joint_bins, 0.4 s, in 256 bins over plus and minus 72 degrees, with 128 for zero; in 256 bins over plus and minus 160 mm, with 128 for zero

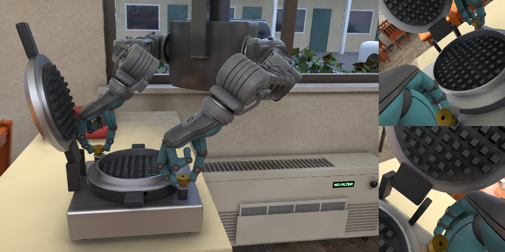R joints 90 -13 -88 32 51 -94 94, 696 16 968, 1 0 -100, 64 -77 0, 22, tips 15 28 124, 24 65 125, 6 65 125, -10 43 56. L joints 80 23 -49 31 83 -79 -56, 741 273 969, 0 0 -100, -54 84 0, 22, tips 16 -28 124, 24 -64 125, 6 -64 125, -10 -43 56. Torso joints 279. Base. Camera 1284 560 1261, -85 -43 -29, -46 89 2

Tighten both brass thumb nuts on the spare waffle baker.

129 149 126 162 131 141 110 80 127 118 130 129 133 129 128 134 129 128 128 128 117 143 124 166 113 143 183 80 128 138 130 128 121 129 128 121 129 128 128 128 128 128 128 128
